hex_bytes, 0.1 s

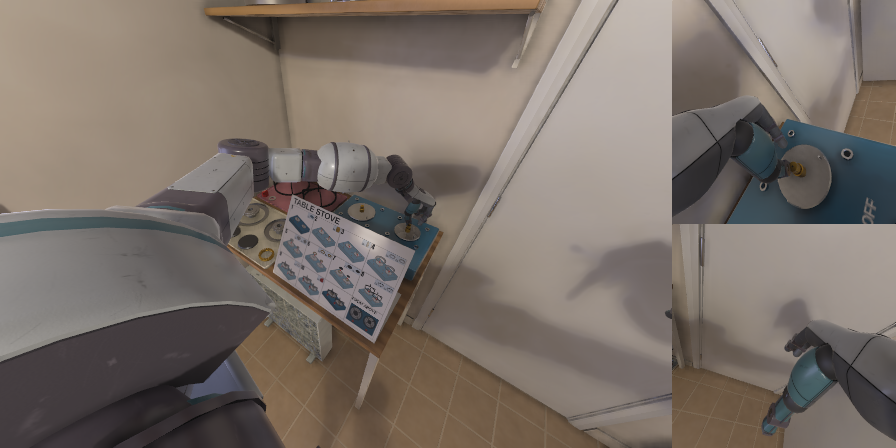R 651 440 161, 0 100 0, 71 0 71, 119, tips 21 -14 152, 30 130 154, 6 130 155. L 307 574 647, 0 100 0, -97 0 -26, 12, tips 16 -35 153, 23 -80 155, 9 -54 92. Base. Head 45 42. Camera 688, 0 67 74, 100 0 0

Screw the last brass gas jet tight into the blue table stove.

8008008008008008000008008008008008008008008008008367FC7FB800800800F09800800800800800800800800800800800800800800
